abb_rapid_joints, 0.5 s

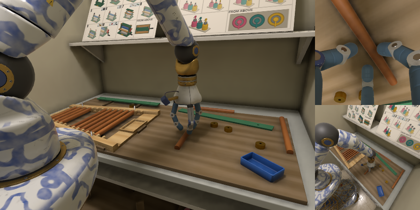R joints 28 39 4 105 -4 36 -53, 477 -199 846, 0 0 -100, 86 51 0, 31, tips 0 -24 146, 20 12 147, -20 12 146. Torso joints 539. Base. Camera -128 -398 1147, 84 43 -32, 44 -90 -5
MoveAbsJ [28.3,39.2,3.6,104.7,-4.0,36.0,-53.0], vmax, fine, tool0;
g_MoveTo 31.1;
Set_thumb [0.0,-23.7,146.3];
Set_index [20.4,11.7,147.0];
Set_middle [-20.3,11.8,146.1];
Set_torso [538.8];
Set_base [0.0,0.0,0.0];

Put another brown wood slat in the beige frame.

MoveAbsJ [28.3,41.9,3.5,104.5,-4.4,33.7,-53.2], vmax, fine, tool0;
g_MoveTo 30.7;
Set_thumb [0.0,-22.6,146.3];
Set_index [18.9,11.0,146.8];
Set_middle [-20.3,11.9,146.1];
Set_base [-0.1,-0.1,0.0];
